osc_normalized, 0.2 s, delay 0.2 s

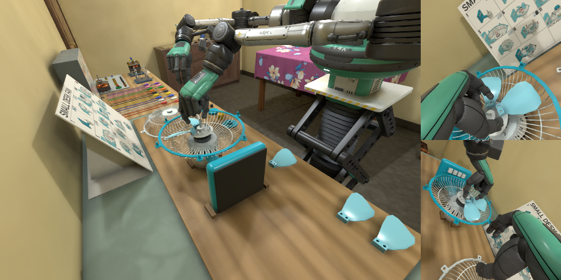R 524 -304 1033, 16 20 -97, 61 75 26, 56, tips 16 11 125, 24 82 126, 6 82 125, -10 41 66, -21 39 60. L 586 -99 984, 1 -4 -100, -100 -2 -1, 22, tips 15 -20 125, 16 -72 126, 6 -44 68, -10 -41 60, -22 -40 54. Base. Camera 773 372 1246, -36 -74 -57, -87 49 -9

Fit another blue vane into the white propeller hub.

[0.000, 0.000, 0.000, 0.000, 0.000, 0.000, -0.16, 0.000, 0.000, 0.000, 0.000, 0.000, 0.000, 0.000, 0.000, 0.000, 0.000, 0.000, 0.000, 0.000, 0.000, 0.000, -0.108, 0.310, 0.034, 0.007, -0.007, -0.263, 0.46, 0.000, 0.000, 0.000, 0.000, 0.000, 0.000, 0.000, 0.000, 0.000, 0.001, -0.003, 0.010, -0.002, 0.003, 0.008, 0.000, 0.000, 0.000]
